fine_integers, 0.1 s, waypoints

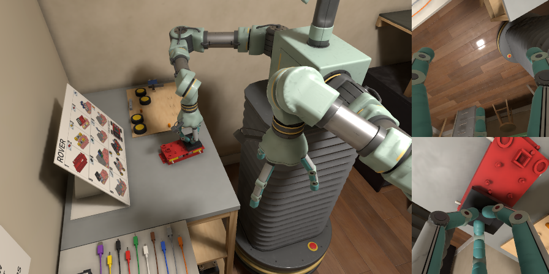R 427 -96 58, 1 -1 -100, 17 -99 1, 10, tips 0 -12 144, 12 5 144, -13 5 144. L 334 370 312, 0 0 -100, 0 -100 0, 142, tips 0 82 147, 71 -41 147, -71 -41 147. Base. Camera 596 734 825, -20 -72 -67, -96 29 -2
42727,-9643,5789,31238,2653,160,995,0,-1181,14351,1241,494,14421,-1291,478,14382,33396,36980,31216,31415,-2,-52,14210,0,8199,14658,7108,-4107,14653,-7108,-4105,14653,0,0,0

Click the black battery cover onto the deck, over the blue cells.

42669,-9638,6254,31360,2631,84,2131,0,1149,12785,-2050,-1206,11742,1921,-1111,11801,33259,37010,31253,31422,1,-13,14210,0,8201,14656,7108,-4107,14653,-7109,-4105,14653,16,21,-8
